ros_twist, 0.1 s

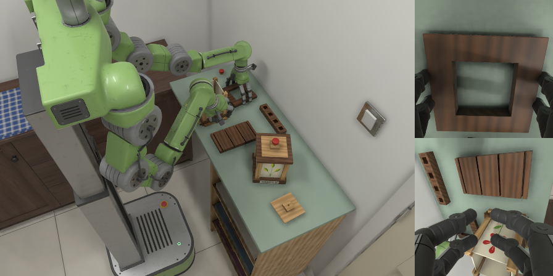R 443 14 180, 44 23 -87, -90 9 -43, 15, tips 18 -16 146, 18 16 146, -18 16 147, -18 -16 147. L 637 237 19, 1 0 -100, 15 -99 0, 125, tips 18 71 147, 18 -70 147, -18 -70 147, -18 71 147. Base. Camera 45 -779 1188, 23 56 -80, 92 -39 -1

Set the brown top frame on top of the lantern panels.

right_twist: {linear: {x: 0.000, y: 0.000, z: 0.000}, angular: {x: 0.00, y: 0.00, z: 0.00}}
right_gripper: {position: 0.015}
right_thumb: {thumb_x: 0.000, thumb_y: 0.000, thumb_z: 0.000}
right_index: {index_x: 0.000, index_y: 0.000, index_z: 0.000}
right_middle: {middle_x: 0.000, middle_y: 0.000, middle_z: 0.000}
right_ring: {ring_x: 0.000, ring_y: 0.000, ring_z: 0.000}
left_twist: {linear: {x: -0.001, y: 0.001, z: 0.144}, angular: {x: 0.00, y: 0.00, z: 0.00}}
left_gripper: {position: 0.110}
left_thumb: {thumb_x: 0.000, thumb_y: 0.000, thumb_z: 0.000}
left_index: {index_x: 0.000, index_y: 0.000, index_z: 0.000}
left_middle: {middle_x: 0.000, middle_y: 0.000, middle_z: 0.000}
left_ring: {ring_x: 0.000, ring_y: 0.000, ring_z: 0.000}
cmd_vel: {linear: {x: 0.000, y: 0.000}, angular: {z: 0.00}}
